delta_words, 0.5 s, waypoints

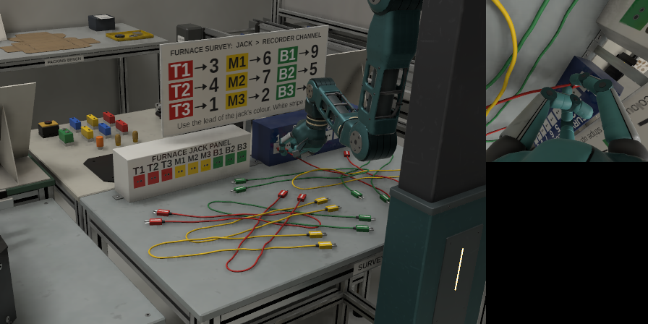R 154 675 1687, -40 72 56, -42 -69 59, 22, tips 0 30 106, 13 7 153, -12 7 153. Base. Camera 730, 1 39 92, 100 -3 0

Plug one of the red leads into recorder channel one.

R left 14 up 1 away 15 open 1t500500498i498499499m497502501 B500500500
